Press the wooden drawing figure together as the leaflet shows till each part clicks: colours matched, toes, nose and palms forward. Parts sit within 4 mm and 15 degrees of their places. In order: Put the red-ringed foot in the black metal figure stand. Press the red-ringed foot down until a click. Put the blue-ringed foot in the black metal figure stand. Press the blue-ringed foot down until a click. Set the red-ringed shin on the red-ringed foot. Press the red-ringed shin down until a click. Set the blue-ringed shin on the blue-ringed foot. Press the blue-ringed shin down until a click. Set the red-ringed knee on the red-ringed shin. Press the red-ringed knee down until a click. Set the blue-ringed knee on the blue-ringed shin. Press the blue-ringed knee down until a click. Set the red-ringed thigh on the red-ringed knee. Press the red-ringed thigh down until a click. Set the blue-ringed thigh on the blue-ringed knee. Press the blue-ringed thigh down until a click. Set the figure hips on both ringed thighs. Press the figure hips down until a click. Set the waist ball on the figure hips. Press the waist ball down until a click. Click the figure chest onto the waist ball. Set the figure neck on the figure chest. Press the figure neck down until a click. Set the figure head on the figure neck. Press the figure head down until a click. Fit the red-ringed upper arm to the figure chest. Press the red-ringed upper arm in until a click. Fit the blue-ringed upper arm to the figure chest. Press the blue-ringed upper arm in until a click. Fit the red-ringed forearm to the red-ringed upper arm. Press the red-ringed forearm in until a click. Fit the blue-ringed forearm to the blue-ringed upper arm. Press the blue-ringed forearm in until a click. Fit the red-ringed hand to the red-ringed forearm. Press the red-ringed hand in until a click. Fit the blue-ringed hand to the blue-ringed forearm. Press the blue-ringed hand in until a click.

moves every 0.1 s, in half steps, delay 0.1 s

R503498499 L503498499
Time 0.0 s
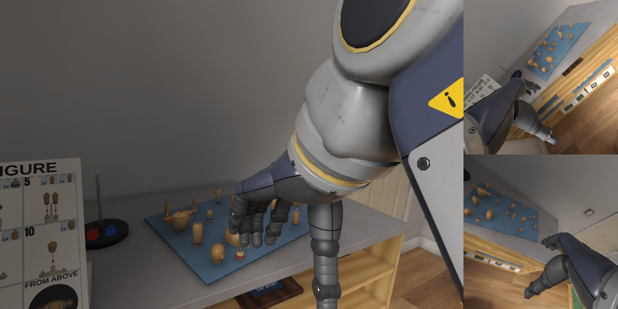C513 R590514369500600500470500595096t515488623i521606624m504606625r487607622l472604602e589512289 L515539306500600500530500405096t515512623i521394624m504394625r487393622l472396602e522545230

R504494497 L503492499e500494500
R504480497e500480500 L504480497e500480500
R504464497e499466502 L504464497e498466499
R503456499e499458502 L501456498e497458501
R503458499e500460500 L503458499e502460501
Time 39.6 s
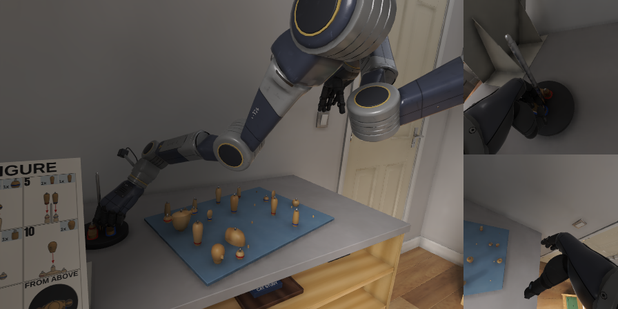C513 R580503458500600500481500598096t515488623i521606624m504606625r487607622l472604602e570501378 L415588412471595514542500591000t518463604i519445606m506456569r490460562l479460555e503522385

L505498497t500501500i500499500m500500502r500500502
L505492497t500503501i500498500
L506482498
L511470498t500501500e515498509
L515464498t500500501i499497501m500500502r500500502l500500502
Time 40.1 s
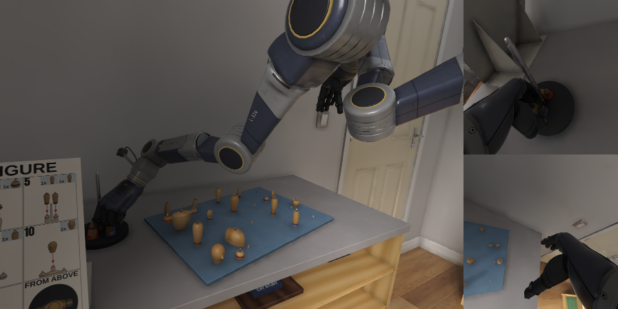C513 R579503458500600499481501598096t515488623i521606624m504606625r487607622l472604602e570501378 L415586412472595514543500590001t518466605i519444606m506456571r490460563l479461556e507523386

L512476500t500500501i499497501
Li499497501m500500502
Lt500501501i500498501m500500502r500499501l500500502
Lr500499501
Li500499501
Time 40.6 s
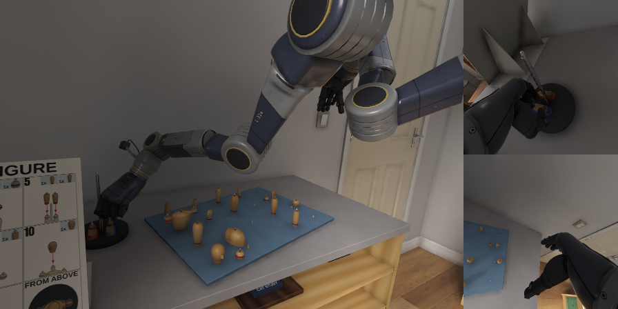C513 R579503458500600499481501598096t515488623i521606624m504606625r487607622l472604602e570501378 L417582412472595514543500590003t518466606i518440607m506456574r490460565l479461559e508523386

Lt500504505i498495507
Lt500515515i497482516
Lt500530518i497466516
Lt500535512i498466508
Lt499528503i500475500
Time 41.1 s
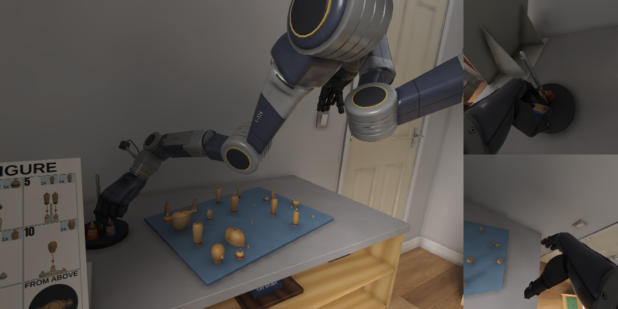C513 R579503458500600499481501598096t515488623i521606624m504606625r487607622l472604602e570501378 L417582412472595514543500590029t518482621i515419624m506456574r490460566l479461559e508523386

Lt498516498
Lt498507498
hold
hold
hold
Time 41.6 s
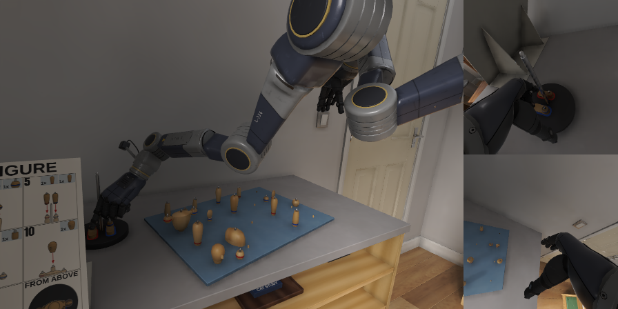C513 R579503458500600499481501598096t515488623i521606624m504606625r487607622l472604602e570501378 L417582412472595514543500590070t516512623i515396624m506456574r490460566l478461559e508523386

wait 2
L524486504500504500500t499491501i500505501
L549476509499508498500t499484501i500512501
L563474514500512496500t500485501i500512501
L573474518500518496500t500488500
L584476520498522494500t500488500i500508499
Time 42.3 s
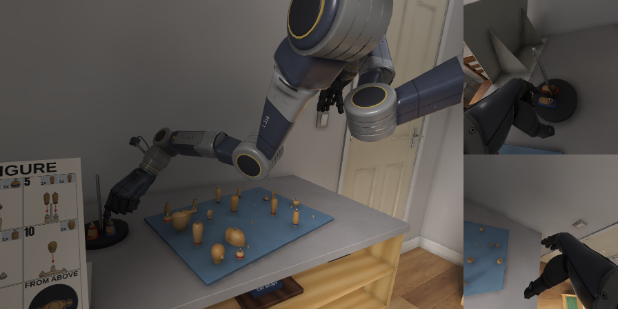C513 R579503458500600499481501598096t515488623i521606624m504606625r487607622l472604602e570501378 L426578415474596515548499588050t515498624i515408626m506456574r490460566l479461559e516527385

L590478523499526491500t500487500i500509499
L594478525499528491500t500488500i500510500
L600478527497530492500t500490500i500512500
L603480527496534490500t500501500i500503500
L603482527495534489500t500496499i500507499m500500498r500500499l500500499
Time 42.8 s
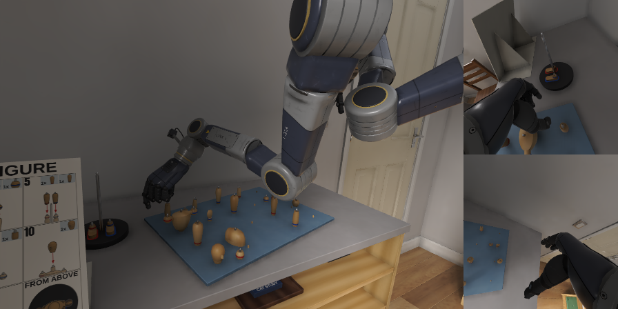C513 R579503458500600499481501598096t515488623i521606624m504606625r487607622l472604602e570501378 L454572423486597519571496571024t515479625i515424626m506456574r490460566l479461559e534536374

L604482529494534490500t500501500i500502500m500500501r499500500l501500500
L604484529495536492500t500496500i500505500m499500500
L604486529495536492500t500499500i500502500m500500501r500500501l500500501
L604486529494534490500t500497500i500503500
L604486529492534491500t501493499i501507499m500500498r500500498l500500498
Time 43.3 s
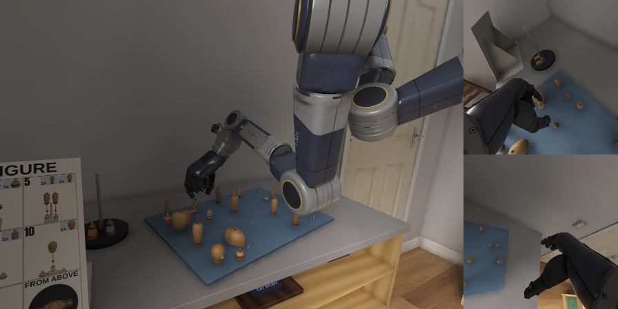C513 R579503458500600499481501598096t515488623i521606624m504606625r487607622l472604602e570501378 L480568430499599516588493546020t515478624i515428625m506457574r490460566l479461560e540539367

L603488532493534493500t500498500i500502500m500500501r500500499l501500500
L602490530493532493500t500502500i500499500m500500501r500500501
L602492530493532493500r500500501l500500501
L596494529494528494500e526492512
L589496524493524497500
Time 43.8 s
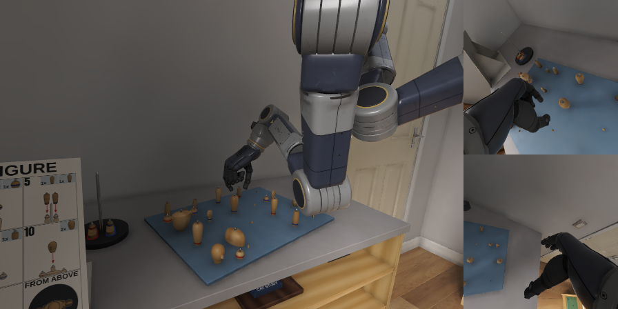C513 R579503458500600499481501598096t515488623i521606624m504606625r487607622l472604602e570501378 L509565438510599508598489517018t515477624i516430625m506457574r490460566l479461560e544539366

L579498521493522497500
L571500519495518496500
L560502516498514497500
L551506513499510498500
L540510510
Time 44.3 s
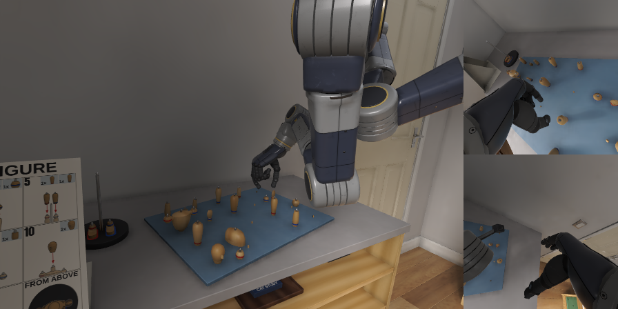C513 R580503458500600499481501598096t515488623i521606624m504606625r487607622l472604602e570501378 L530565444513599500599487498019t515477624i516430625m506457574r490460566l478461560e550537369

L528514506500502500500
L514510503
L504502500
hold
hold
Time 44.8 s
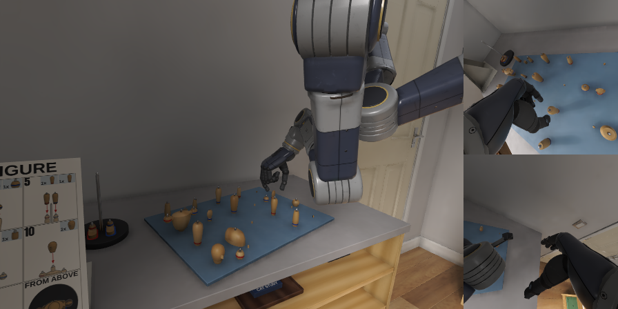C513 R580503458500600499481501598096t515488623i521606624m504606625r487607622l472604602e570501378 L537568446514599500599486496019t515477624i516430625m506457574r490460566l478461560e552536370

L501520497
L503540498
L503546498
L503542498
L503530498
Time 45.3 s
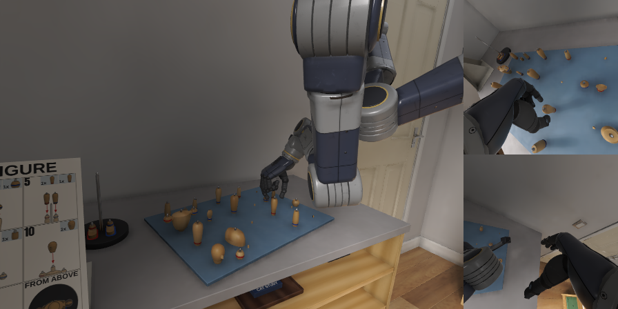C513 R579503458500600499481501598096t515488623i521606624m504606625r487607622l472604602e570501378 L537577446514599499599486496019t515477624i516430625m506457574r490460566l478461560e551537368

L503518498
hold
L501500497
Lt500496500i500503500
Lt500495500i500504500
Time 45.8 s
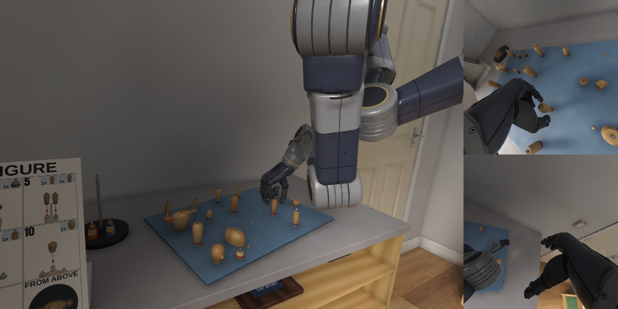C513 R580503458500600499481501598096t515488623i521606624m504606625r487607622l472604602e570501378 L537580446514599500599486496019t515477624i516430625m506457574r490460566l478461560e550537367

hold
Lt500496500i500504500
Lt500497500i500504500
Lt500497500i500504500
Lt500499500i500504500
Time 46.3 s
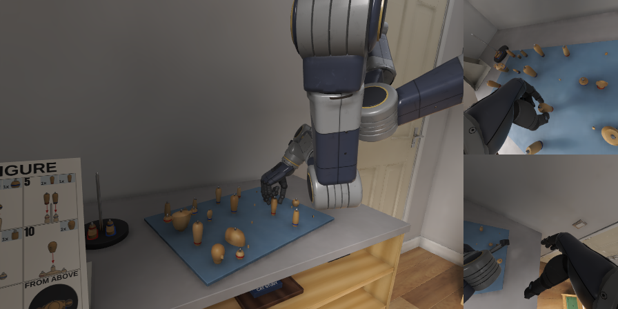C513 R579503458500600499481501598096t515488623i521606624m504606625r487607622l472604602e570501378 L537580446514599500599486496010t515471624i516435625m506457574r490460566l478461560e550537367

Lt500497499i500503499
Lt500493498i500507498m500500497r500500498l501499498
Lt501489497i501510497r500500497
Lm500500497r500500497l501500497
Lt501489497i502510497m500500497r500500497l500500498
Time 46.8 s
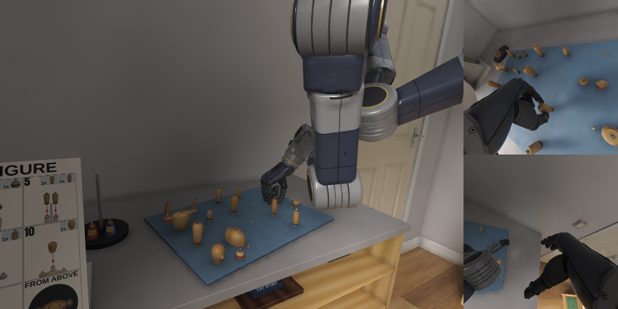C513 R579503458500600499481501598096t515488623i521606624m504606625r487607622l472604602e570501378 L537580446514599500599486496008t515470624i515437625m506456572r490460564l479460558e550537367

Lm500500497r500500497l500500498
Lm500500497r500500497l500500498
Lm500500497r500500497l501499498
L502496499t500491498i501509497m500500497l501499498
L499484498t500493499i500507498m500500497r500499497l500499498
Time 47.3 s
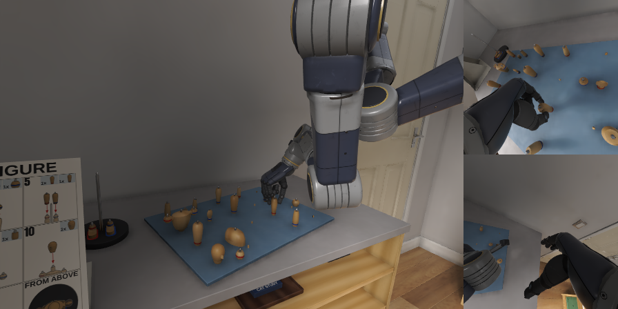C513 R579503458500600499481501598096t515488623i521606624m504606625r487607622l472604602e570501378 L537580446514599500599486496008t515470624i516437625m507456567r490460559l479460554e550537367

L498470497t500494499i500506499m500500497l500500498
L490462492t500495499i500504499m500499499r500499499l500499499
L479456490t500496499r499499500
L463454483i501504499m500500502r499499502l500500501
L451456479t500497499m500500502r500500502l500501502
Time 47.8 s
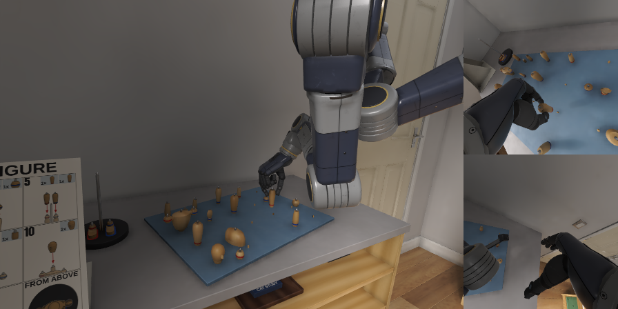C513 R580503458500600499481501598096t515488623i521606624m504606625r487607622l472604602e570501378 L532569444514599500599486496009t515470624i515436625m507456565r490458558l479459552e549537367

L439456475m500500503r500500502
L428454472i500503499m500500502r500500502l501501502
L415454471m500500502
L408456471
L405460470500502500500
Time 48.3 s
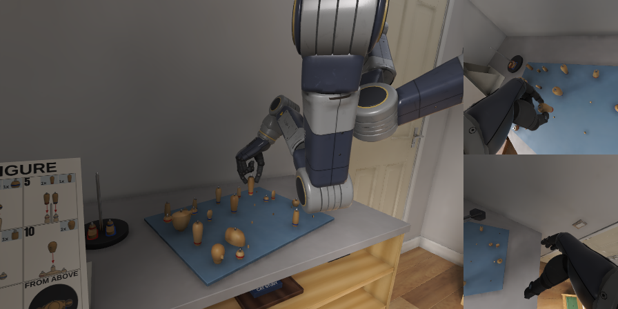C513 R579503458500600499481501598096t515488623i521606624m504606625r487607622l472604602e570501378 L513558438514599500599486496009t515471624i515436625m507456568r490459561l479460555e545538367

L404462468500506500500t500497500m500500501r500500501
L403464467498512501500
L403466467499516503500l500500501
L404470464501516502500
L404474461501518502500
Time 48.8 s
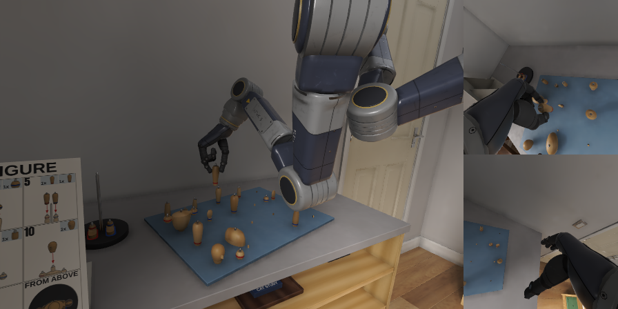C513 R579503458500600499481501598096t515488623i521606624m504606625r487607622l472604602e570501378 L483548428514599498598486485009t515471625i515436625m507456569r490459562l479460556e536538371

L404474457501520502500e471490521
L405476454501520502500
L406482453501520502500
L407486450501522502500
L408488445501524502500
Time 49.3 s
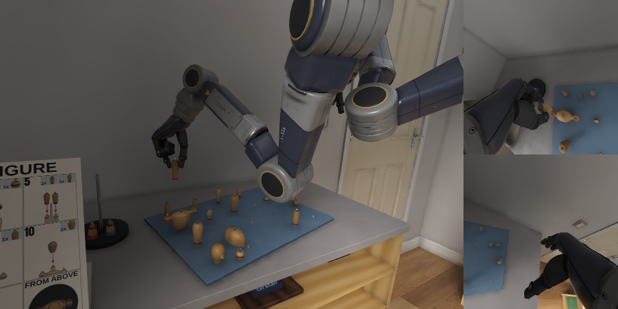C513 R579503458500600499481501598096t515488623i521606624m504606625r487607622l472604602e570501378 L455542416513599496593486465009t515471625i515436625m507456569r490459562l479460556e525535377

L408494445501522502500
L407500447501522502500
L407508447501524502500
L407520455501524502500
L409530465499524503500
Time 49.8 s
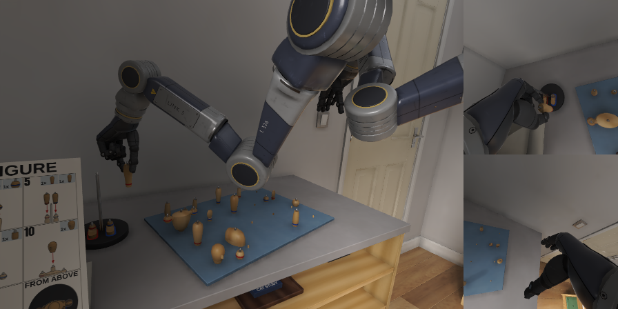C513 R579503458500600499481501598096t515488623i521606624m504606625r487607622l472604602e570501378 L431543402512599494584486447009t515471625i515436625m507456569r490459562l479460556e511530379

L419542480499522503500
L430552495502520503500
L446554508502516503500
L460552519501514502500
L473548524501512502500
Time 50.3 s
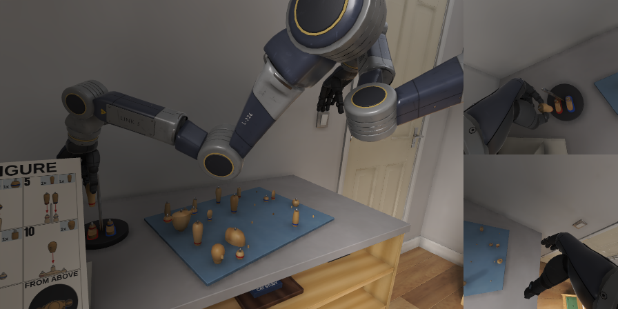C513 R579503458500600499481501598096t515488623i521606624m504606625r487607622l472604602e570501378 L409558401510599492571487431009t515471625i515436625m507456569r490459562l479460556e494523376

L481542526499510503500
L488534526499506503500
L492528521501504502500
L498514511
L501502502
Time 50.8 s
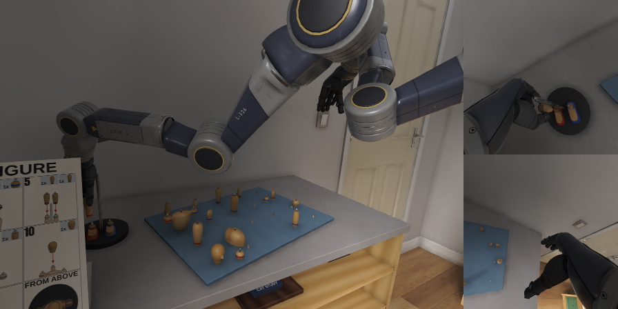C513 R579503458500600499481501598096t515488623i521606624m504606625r487607622l472604602e570501378 L405567407509599492567488427009t515471625i515436625m507456569r490459562l479460556e491521376

hold
L504498500
hold
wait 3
L504496500
hold
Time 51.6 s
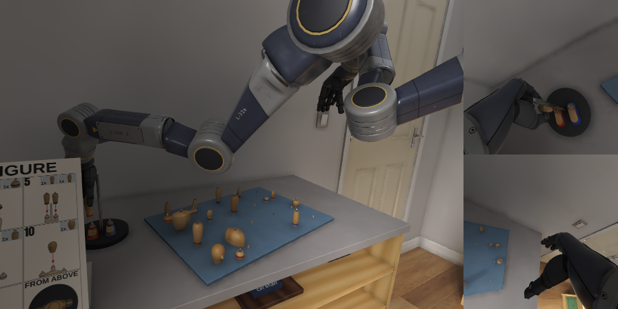C513 R579503458500600499481501598096t515488623i521606624m504606625r487607622l472604602e570501378 L405567407509599492567488427009t515471625i515436625m507456569r490459562l479460556e491521376

L503498498
hold
Lt500493498i501507499
Lt501489496i502511497m500500498r500500498l500500498
Lt501489497m500500497r500500497
Lt501489497i502512497l501499498
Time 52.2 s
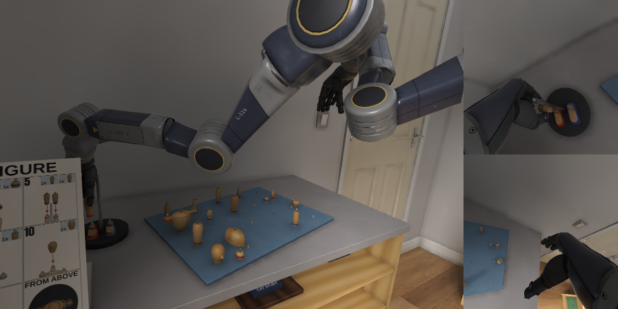C513 R579503458500600499481501598096t515488623i521606624m504606625r487607622l472604602e570501378 L405567407509599492567488427008t515469624i516436625m507456568r490459561l478460555e491521376

Lm500500497r500499497l501499498
Lm500500497l500499498
hold
L504502500501500502500m500499498r500499498l500499498
L506510498506500506500
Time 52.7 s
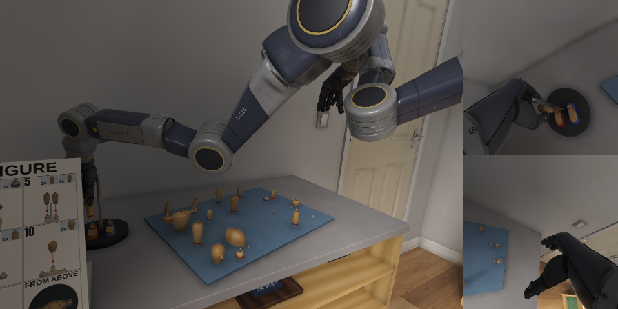C513 R579503458500600499481501598096t515488623i521606624m504606625r487607622l472604602e570501378 L405567407509599492567488427008t515469624i516437626m507456564r490458557l478459552e491521376

L508514497506500506500
L505512497
L503510498
L503510498
L503510498
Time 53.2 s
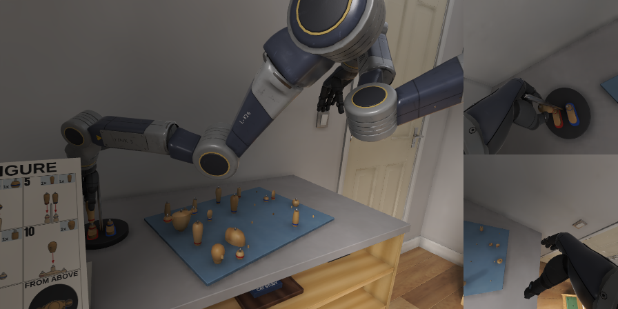C513 R579503458500600499481501598096t515488623i521606624m504606625r487607622l472604602e570501378 L406571407506600495568492427008t515469624i516437626m507455563r490457556l478458551e494523375

L503508498
L502506499
hold
hold
hold
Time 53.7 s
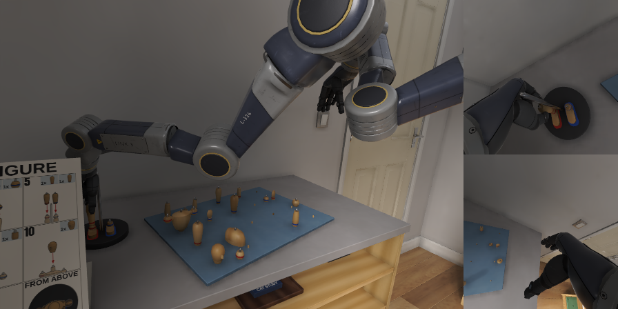C513 R580503458500600499481500598096t515488623i521606624m504606625r487607622l472604602e570501378 L406573407506600495568492427008t515470624i516437626m507455563r490457556l478458551e494524374

Lt501491498i501509497
L503502498t500497499i500503499
Lt500501500i500499500
Lt500502500i500498500
Lt500503500i500497500
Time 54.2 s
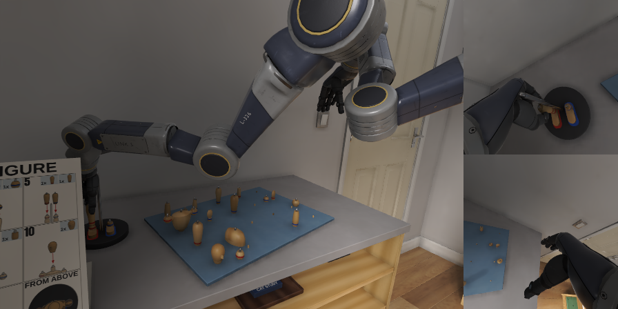C513 R579503458500600499481501598096t515488623i521606624m504606625r487607622l472604602e570501378 L406573407506600495568492427010t515471624i516436626m507455563r490457556l478458551e494524374

Lt500503500i500497500
Li500496500m500500501r500500501l500500501
Li500498500m500501505r500502504l500502504
L503492498501500502500t500499500i499500500m500502507r500501503l500501503
L503472498507500507500t500499500m499502508r500502506l501502505
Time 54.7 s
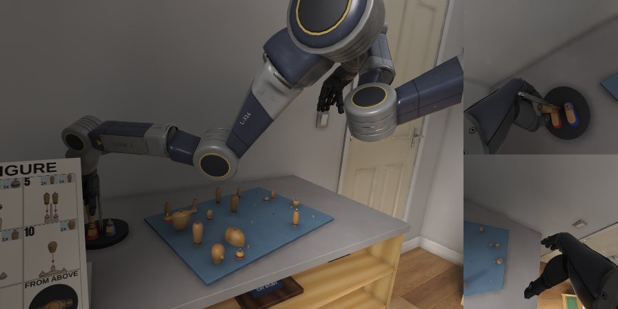C513 R579503458500600499481501598096t515488623i521606624m504606625r487607622l472604602e570501378 L406574407506600495568492427015t515474624i516431626m507455564r490458557l478459552e494524374

L505454497511500510500m499500506l500500503e514506508
L505464497509500506500m500500502r500500504l500500503
Lm500500502r500500502l500500502
Lm500500502r500500502
Lt500497501i500505500m500499502r500501502l501501502
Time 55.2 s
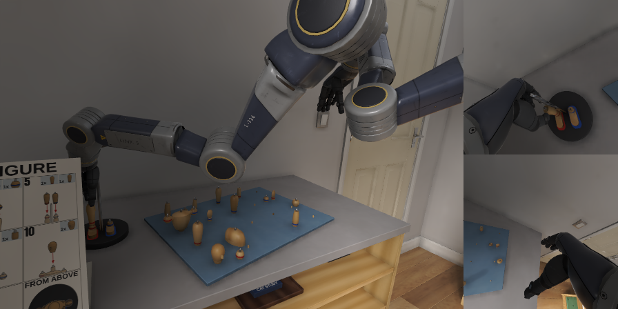C513 R579503458500600499481501598096t515488623i521606624m504606625r487607622l472604602e570501378 L406567407501600501568500427014t515473624i515432626m506457572r490459564l478460558e497525375

Lt500496501i500506500
Lt500495500i500507500
hold
Lt501494498i501506498m500500499r500499499
Lt500497500i500502500m499500500r500499500
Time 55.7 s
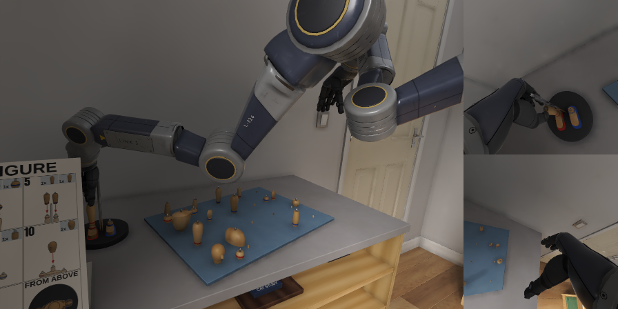C513 R579503458500600499481501598096t515488623i521606624m504606625r487607622l472604602e570501378 L406567407501600501568500427006t515469625i515439626m506456574r490460566l479461559e497525375

Lt500497499i500504499
L502500499t500495498i501507498m500500498r500500498l500500498
Lt500500501i500499500m500500501r499500500l500500501
Lt500502501l500500501
L503498498t500501500i500499500m500500501r500500501l500500501
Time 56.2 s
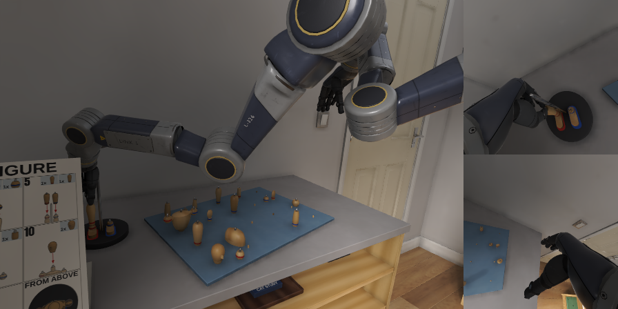C513 R579503458500600499481501598096t515488623i521606624m504606625r487607622l472604602e570501378 L406567407501600501568500427000t515463623i516446624m506456573r490460565l479461559e496525375

L503502498t501494498i501507498m500500498r500500499l500500498
L503504498t500497501i500501501m500500499r500500501l501500500
L503506498t500500501m500500501r500500501
L503510498t500500499i500500499m500500501
L503518498t501495497i501505497m500500498r500500497l500500498
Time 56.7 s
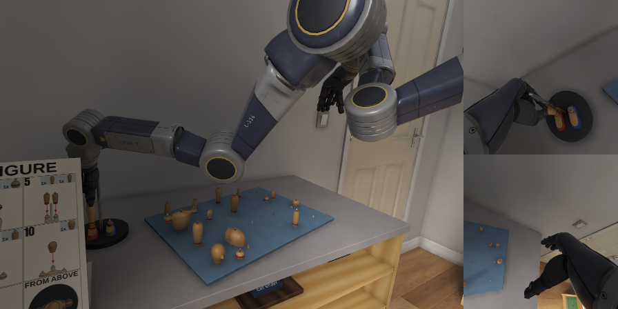C513 R579503458500600499481501598096t515488623i521606624m504606625r487607622l472604602e570501378 L406568407501600501568500427000t515463624i516444626m506456574r490460566l479461560e497525375

L503524498t501491497i501508497m500500497
L505524497t501492498i501506498m500500497r500500497l500500497
L505522497t501494499i501505499m500500497r500500497l500500497
Lt501493498i501506498m500500497r500500497
Lt501492498i501507498m500500497r500500497l501499498
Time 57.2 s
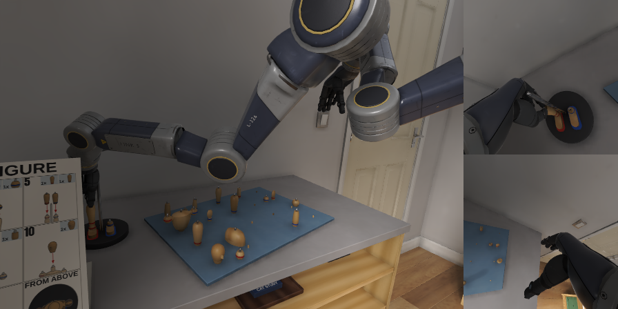C513 R580503458500600500481500598096t515488623i521606624m504606625r487607622l472604602e570501378 L406569407500600502568502427000t515463624i517445624m506456570r490460562l479461556e496525375

L505520497
L505508497t500494499i500504499m500501500r500499500
L505498497t500499500i500498500m500500502r500500502l501501502
L503490498t500504501i499495501m500499504r500499504l500501504
L503482498i499494501r500499504
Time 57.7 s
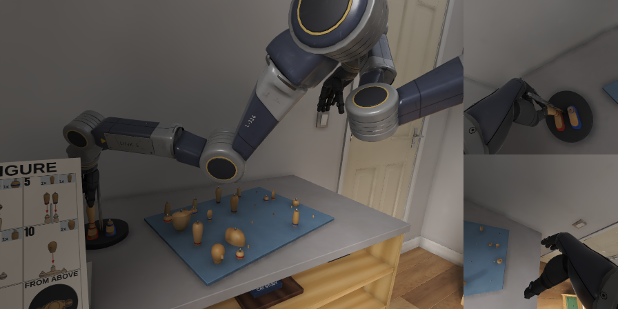C513 R579503458500600499481501598096t515488623i521606624m504606625r487607622l472604602e570501378 L406568407501600501568500427000t515463624i516444624m506456570r490460561l479461556e496525375

L503468498t500504500m500500502l500500503
L507458500t500502500m500500501r500500502l500500502
L516452506500498500500m500501501
L525452513499494498500t500504500i500496500r500501501
L538456523499488498500t500510500i500490500m500501501
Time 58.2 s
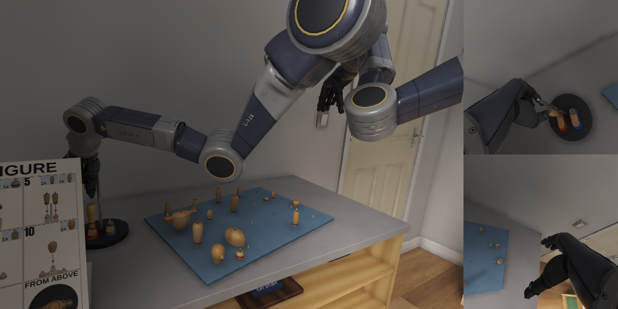C513 R579503458500600500481500598096t515488623i521606624m504606625r487607622l472604602e570501378 L407560408501600501568500427004t515467624i515440625m506455573r490459565l479461560e497525376

L553462535501484497500
L567468543500478496500
L576472549500474496500
L582480555501472494500e559510519
L586486557500470493500e559508519
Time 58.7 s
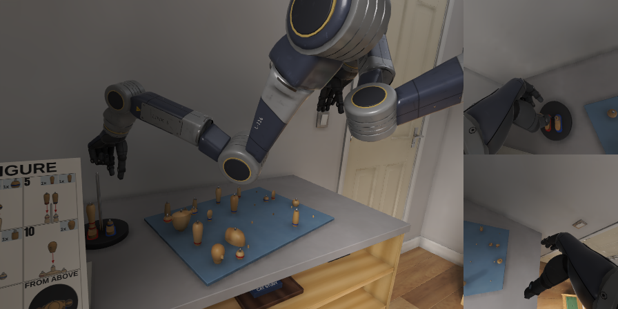C513 R579503458500600499481501598096t515488623i521606624m504606625r487607622l472604602e570501378 L422550418503600501580498440018t515477624i516430625m506456574r490460566l479461560e509528380

L589492557500468493500e556508514
L589496557503468493500e554506511
L589500557503466493500
L589502557503466493500
L589506558503466493500
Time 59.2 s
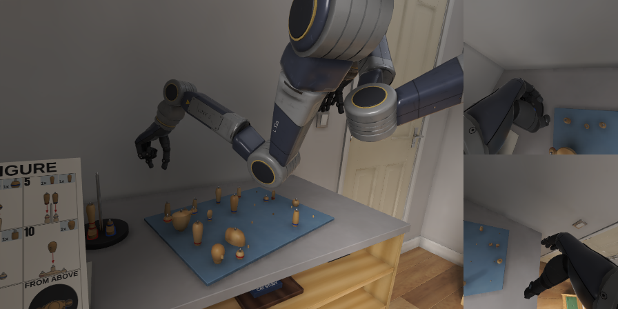C513 R579503458500600499481501598096t515488623i521606624m504606625r487607622l472604602e570501378 L447549435508600505594494468019t515477624i516430625m506456574r490460566l479461560e525530384

L589510558503466493500
L586516557504468495500
L585520555504470495500
L579522550504472495500
L571526545502476496500
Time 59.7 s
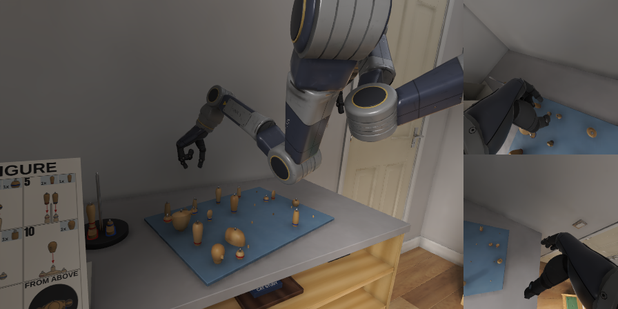C513 R579503458500600499481501598096t515488623i521606624m504606625r487607622l472604602e570501378 L473553453511599512599489501019t515477624i516430625m506456574r490460566l479461560e538528387

L562530539503480498500
L554532532503482498500
L541534524503486498500
L530534517502490499500
L518532510
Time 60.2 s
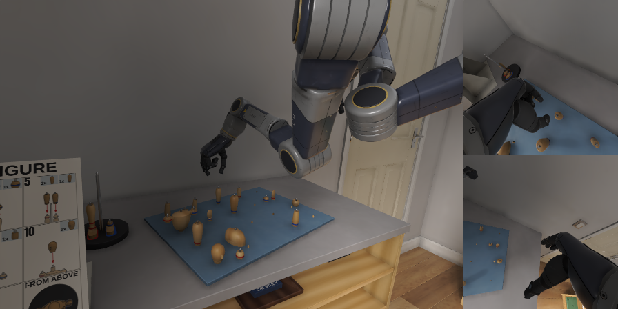C513 R579503458500600499481501598096t515488623i521606624m504606625r487607622l472604602e570501378 L486562462510598516598487517019t515477624i516430625m506456574r490460566l479461560e541526389

L510528505502498499500
L504516500
hold
hold
hold
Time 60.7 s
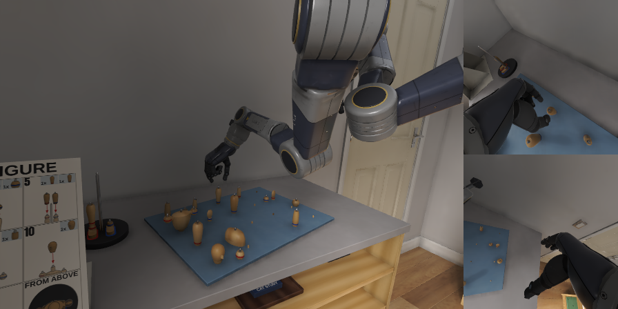C513 R579503458500600499481501598096t515488623i521606624m504606625r487607622l472604602e570501378 L489568464511598517597486519019t515477624i516430625m506456574r490460566l479461560e542526389

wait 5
L503520501
L504542502
L504548502
L504542502
L504528500
